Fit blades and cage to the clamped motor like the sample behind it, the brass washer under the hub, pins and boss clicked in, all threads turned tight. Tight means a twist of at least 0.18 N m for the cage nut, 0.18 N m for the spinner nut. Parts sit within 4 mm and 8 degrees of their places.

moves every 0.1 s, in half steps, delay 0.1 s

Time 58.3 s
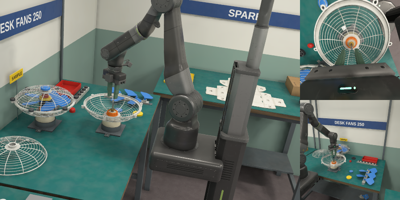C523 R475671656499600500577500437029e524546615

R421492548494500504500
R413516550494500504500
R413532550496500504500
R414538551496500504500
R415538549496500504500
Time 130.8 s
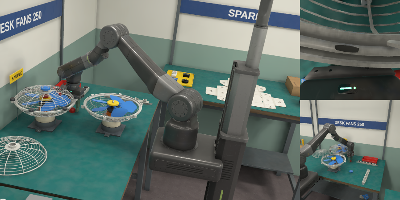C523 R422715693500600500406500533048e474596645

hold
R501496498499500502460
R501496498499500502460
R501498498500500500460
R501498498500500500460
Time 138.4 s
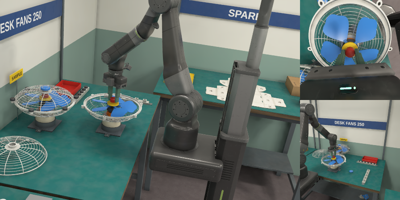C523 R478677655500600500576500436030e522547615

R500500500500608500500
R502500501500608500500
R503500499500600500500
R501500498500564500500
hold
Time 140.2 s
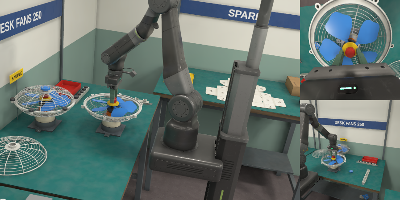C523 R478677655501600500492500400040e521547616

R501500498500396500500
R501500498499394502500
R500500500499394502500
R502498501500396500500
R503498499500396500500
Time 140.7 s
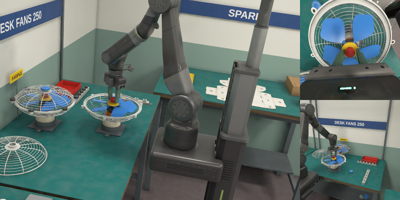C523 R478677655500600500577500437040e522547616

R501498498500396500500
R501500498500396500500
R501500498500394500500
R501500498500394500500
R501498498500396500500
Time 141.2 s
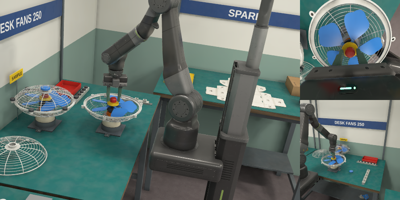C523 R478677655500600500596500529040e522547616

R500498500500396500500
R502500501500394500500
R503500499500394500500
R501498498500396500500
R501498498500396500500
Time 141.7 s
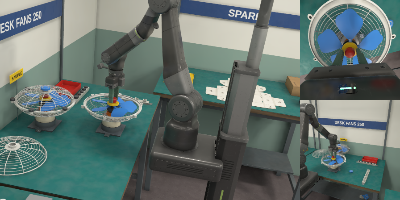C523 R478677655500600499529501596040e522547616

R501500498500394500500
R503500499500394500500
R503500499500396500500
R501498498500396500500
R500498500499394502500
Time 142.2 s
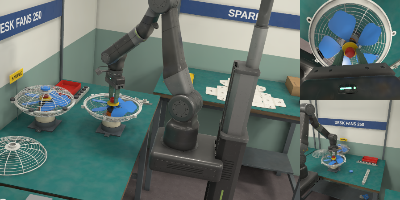C523 R478677655501600499437501578040e521547616

R500498500499394502500
R503500499502396501500
R501500498502396501500
R501498498500396500500
R501498498500402500500
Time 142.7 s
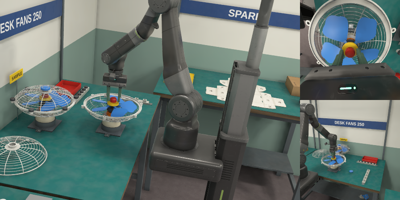C523 R478677655500600500400500491040e521547616

R501500498500438500500
R503500499500478500500
hold
hold
R500498500500500500460
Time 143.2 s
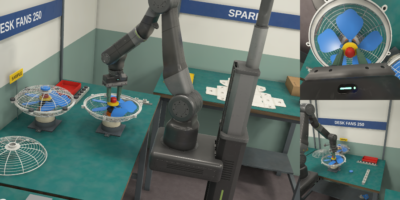C523 R478677655500600500416500446040e522547616

hold
R501500498
hold
hold
hold
R501500498500508500500
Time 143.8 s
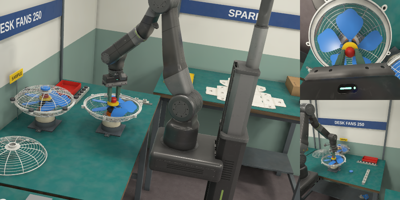C523 R478677655501600500416500446030e521547616

R501500498500544500500
R501500498500582500500
R501500498500602500500
R501500498500606500500
R501500498500606500500
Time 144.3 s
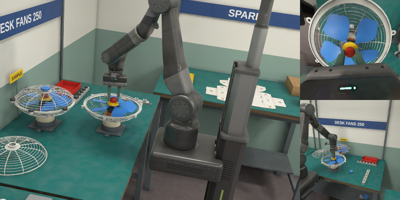C523 R478677655500600500400500505030e521547616

R501500498500604500500
R501500498500604500500
R501500498500606500500
R501500498500606500500
R501500498500604500500
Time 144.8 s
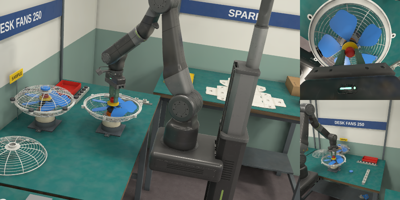C523 R478677655500600500448500586030e522547616

R501500498500604500500
R500500500500606500500
R500500500500606500500
R500500500500606500500
R500500500500604500500
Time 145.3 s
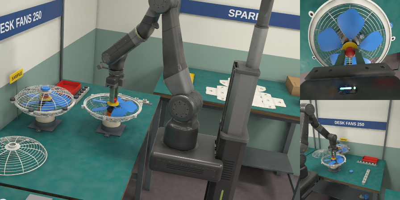C523 R478677655500600500543500591030e522547616

R500500500499604502500
R500500500499606502500
R500500500499606502500
R500500500499606502500
R500500500499604502500
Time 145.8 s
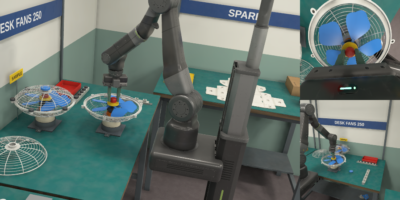C523 R478678655500600500599500515030e522547615

R500500500499604502500
R500500500499606502500
R502500501502606501500
R502500501502606501500
R502500501502604501500
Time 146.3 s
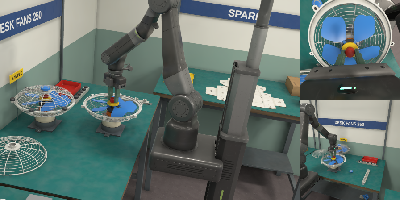C523 R478678655500600500567500426030e521547616

R502500501502604501500
R502500501502606501500
R503500499500598500500
R503500499500562500500
hold
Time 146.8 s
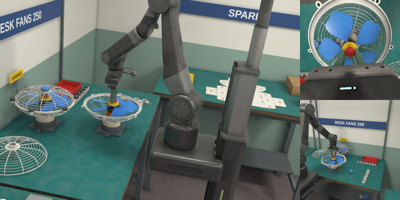C523 R478678655500600500482500402030e521547616

hold
hold
R503500499502500501510
hold
hold
R503500499501500498500
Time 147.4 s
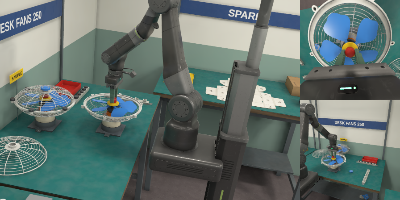C523 R478678655500600500478500403030e522547616

hold
hold
R500500500502476501500
R500500500500434500500
R501498498500406500500
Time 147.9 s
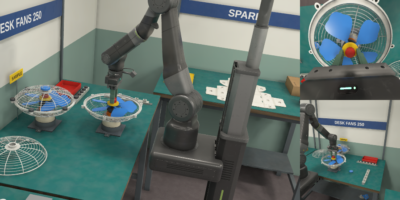C523 R478678655500600500491500400040e521547616

R501498498500396500500
R501498498500394500500
R501500498500396500500
R501500498500396500500
R503498499500394500500
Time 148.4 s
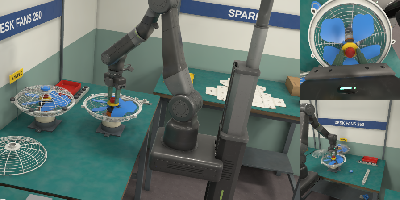C523 R478678655500600500577500436040e521547616

R502498501500394500500
R500500500500396500500
R501500498500396500500
R501500498500396500500
R501498498500394500500
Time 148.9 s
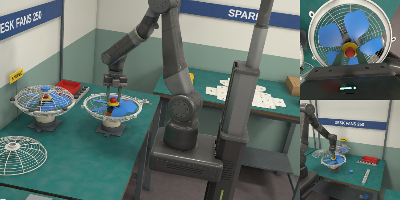C523 R478678655500600500596500528040e521547616

R501498498500394500500
R503498499500396500500
R503500499500396500500
R500500500500396500500
R500500500500394500500
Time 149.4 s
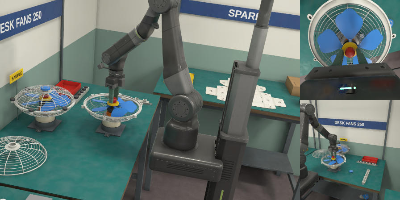C523 R478678655500600500530500595040e522547616

R501498498500394500500
R501498498500396500500
R501498498500396500500
R503500499500394500500
R503500499502394501500
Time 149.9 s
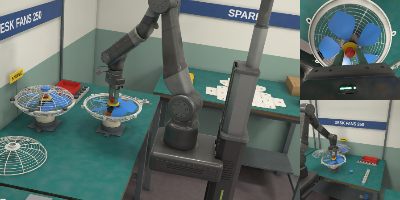C523 R478678655500600499437501578040e521547616

R503500499502396501500
R501498498500396500500
R500498500500396500500
R500500500500394500500
R501500498500394500500
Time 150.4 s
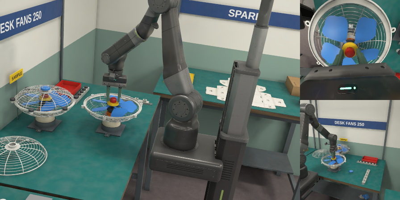C523 R478678655500600500400500491040e521547616

R501498498500418500500
R503498499500460500500
hold
hold
hold
R501500498500502500460
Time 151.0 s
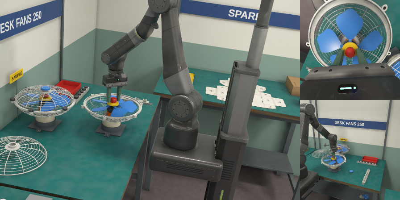C523 R478678655501600500416500446040e521548616

hold
hold
hold
hold
hold
R500498500502522501500
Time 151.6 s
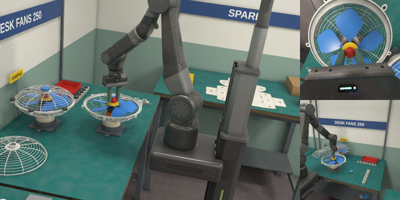C523 R478678655501600500415500447030e521548616

R500498500502564501500
R500498500500594500500
R500498500500604500500
R501498498500606500500
R501498498500606500500
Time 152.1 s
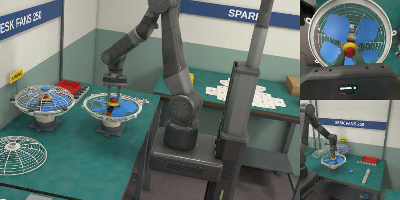C523 R478678655500600499400501505030e521548616

R501498498500604500500
R501498498500604500500
R501498498500606500500
R501498498500606500500
R501498498500606500500
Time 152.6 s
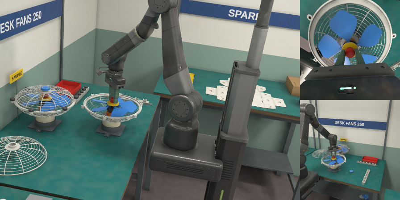C523 R478678655500600499449500586030e521548616

R501498498501604498500
R501498498500604500500
R501498498500606500500
R501498498500606500500
R501498498500604500500
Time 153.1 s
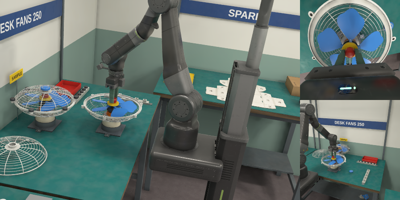C523 R478678655500600500543500590030e521547616

R501498498500604500500
R501498498500606500500
R501498498500606500500
R501498498500606500500
R501498498500606500500
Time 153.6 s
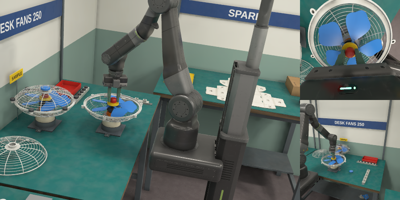C523 R478678655500600500599500515030e521547616

R501498498500604500500
R501498498500604500500
R501498498500606500500
R500498500500606500500
R500498500500606500500
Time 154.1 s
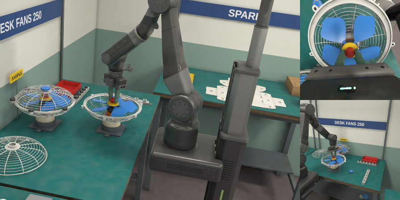C523 R478678655500600500567500426030e521548616

R501498498500604500500
R501498498500604500500
R501498498500582500500
R501498498500540500500
hold
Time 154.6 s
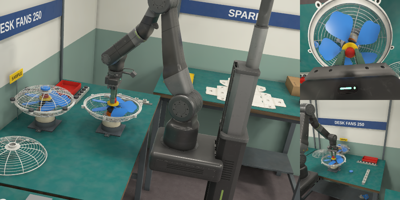C523 R478678655500600500482500402030e521548616

hold
R500498500500500500510
hold
hold
hold
hold
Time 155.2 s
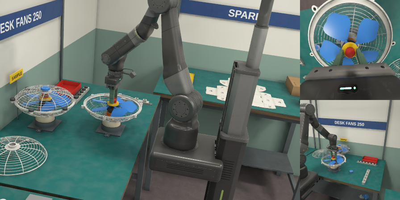C523 R478678655500600500477501403040e521548616

hold
R503500499500494500500
R503500499500456500500
R501500498500418500500
R501498498500400500500
R501498498500396500500
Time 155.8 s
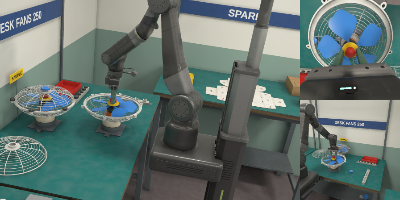C523 R478678655500600500509500400040e521548616

R503500499500394500500
R501500498500394500500
R501500498500396500500
R501498498500396500500
R503498499500394500500
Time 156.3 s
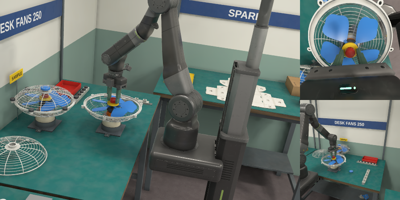C523 R478678655500600500587500451040e521548616

R503498499500394500500
R501500498500396500500
R501500498500396500500
R500500500500394500500
R500498500500394500500
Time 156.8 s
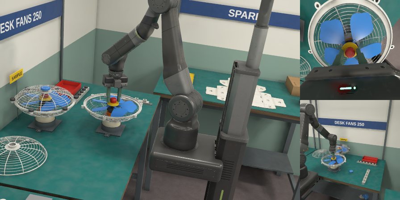C523 R478678655499600500589500546040e521547616

R501498498500396500500
R503498499500396500500
R503500499500394500500
R501500498500394500500
R501500498502396501500
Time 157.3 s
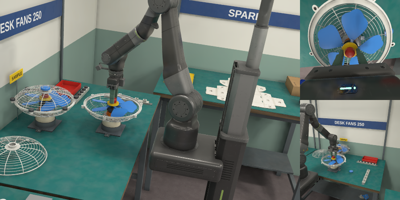C523 R478678655500600499511501599040e521548616

R500498500502396501500
R502498501500396500500
R501498498500394500500
R501500498500394500500
R501500498500402500500
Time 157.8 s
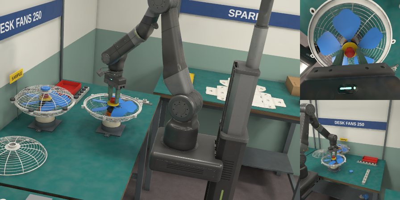C523 R478678655500600499424500564040e521548616

R503500499500440500500
R503498499502478501500
hold
hold
R500500500500502500460
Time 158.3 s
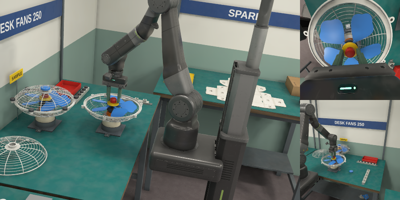C523 R478678655500600500403500522040e521548616

hold
hold
R501498498
hold
hold
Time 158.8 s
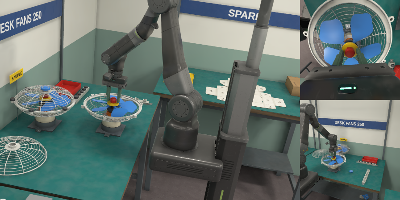C523 R478678655500600500403500523034e521548616

hold
hold
R501500498500506500500
R501500498500542500500
R501500498500582500500
R501500498500602500500
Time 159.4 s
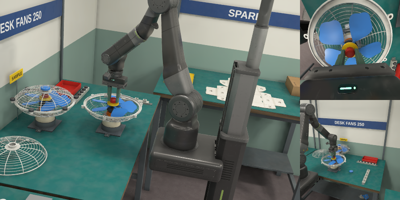C523 R478678655500600500406500535030e521548616

R501500498500606500500
R501500498500604500500
R501500498500604500500
R501500498500606500500
R500500500500606500500
